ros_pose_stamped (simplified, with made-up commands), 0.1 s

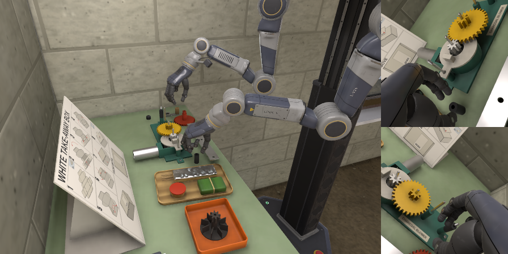R 407 -345 140, 1 0 -100, 100 3 1, 26, tips 15 28 124, 24 69 125, 6 69 125, -10 41 66, -21 39 59. L 452 -93 60, 0 0 -100, -75 66 0, 28, tips 15 -26 125, 24 -69 126, 6 -69 125, -10 -40 66, -21 -39 60. Base. Camera 821 571 601, -39 -76 -51, -89 45 1
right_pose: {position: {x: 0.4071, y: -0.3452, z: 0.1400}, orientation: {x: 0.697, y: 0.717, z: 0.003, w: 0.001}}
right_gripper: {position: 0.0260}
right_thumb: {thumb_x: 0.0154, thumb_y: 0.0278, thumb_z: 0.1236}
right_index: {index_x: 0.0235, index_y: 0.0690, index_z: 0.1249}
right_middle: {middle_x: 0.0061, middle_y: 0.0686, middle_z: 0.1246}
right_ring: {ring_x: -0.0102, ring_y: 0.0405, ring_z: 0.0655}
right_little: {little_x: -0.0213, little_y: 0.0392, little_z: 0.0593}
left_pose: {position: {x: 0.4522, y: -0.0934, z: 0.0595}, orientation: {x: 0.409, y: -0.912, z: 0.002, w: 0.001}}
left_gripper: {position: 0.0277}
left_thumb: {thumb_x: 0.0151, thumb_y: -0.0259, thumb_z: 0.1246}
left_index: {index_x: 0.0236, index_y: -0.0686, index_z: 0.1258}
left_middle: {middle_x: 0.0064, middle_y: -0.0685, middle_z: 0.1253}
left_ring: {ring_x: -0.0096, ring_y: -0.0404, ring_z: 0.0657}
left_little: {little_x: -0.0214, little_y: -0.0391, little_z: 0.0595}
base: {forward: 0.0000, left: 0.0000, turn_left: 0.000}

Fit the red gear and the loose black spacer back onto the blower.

right_pose: {position: {x: 0.3813, y: -0.3695, z: 0.1103}, orientation: {x: 0.721, y: 0.692, z: -0.001, w: -0.001}}
right_gripper: {position: 0.0286}
right_thumb: {thumb_x: 0.0154, thumb_y: 0.0248, thumb_z: 0.1246}
right_index: {index_x: 0.0235, index_y: 0.0690, index_z: 0.1259}
right_middle: {middle_x: 0.0061, middle_y: 0.0691, middle_z: 0.1258}
right_ring: {ring_x: -0.0102, ring_y: 0.0405, ring_z: 0.0665}
right_little: {little_x: -0.0213, little_y: 0.0392, little_z: 0.0603}
left_pose: {position: {x: 0.4526, y: -0.0934, z: 0.0600}, orientation: {x: 0.409, y: -0.912, z: 0.001, w: 0.001}}
left_gripper: {position: 0.0279}
left_thumb: {thumb_x: 0.0152, thumb_y: -0.0256, thumb_z: 0.1247}
left_middle: {middle_x: 0.0065, middle_y: -0.0688, middle_z: 0.1254}
left_little: {little_x: -0.0204, little_y: -0.0391, little_z: 0.0589}
base: {forward: -0.0002, left: 0.0001, turn_left: 0.000}
